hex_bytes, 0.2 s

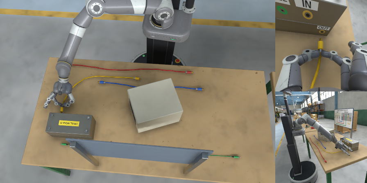R -531 1522 581, -20 75 -63, -98 -17 10, 2, tips 0 -15 159, 30 95 176, 0 10 162, -30 95 176. Base. Camera 2408, -3 91 40, 100 3 0

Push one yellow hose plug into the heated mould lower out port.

82B7EC879800819802FF48007CD8298007E48058008528478007E3805800800800
